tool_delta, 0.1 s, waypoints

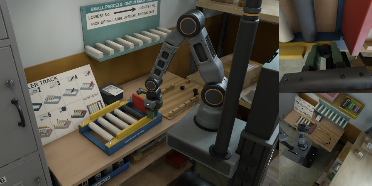R 72 775 1093, 0 100 0, 58 0 82, 28. Base. Camera 852, 0 51 86, 100 -1 0

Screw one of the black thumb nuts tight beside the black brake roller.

R500500500500500555493 B500500500
